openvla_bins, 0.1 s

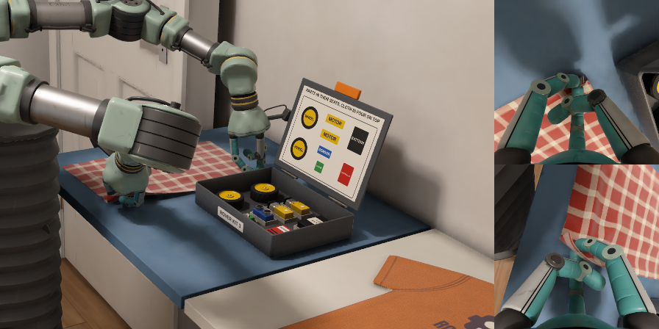R -258 64 1685, -25 47 85, 91 -18 37, 12, tips 0 27 100, 8 1 145, -7 3 145. L 21 13 1865, 16 94 31, 56 17 -81, 14, tips 0 -28 102, 7 0 144, -9 -3 145. Base. Camera 1494, 6 -93 -37

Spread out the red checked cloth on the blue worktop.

128 128 128 128 128 128 0 128 128 128 128 128 128 128 128 128 128 128 128 128 128 128 0 128 128 126 128 128 128 128 128 128 128 128 128
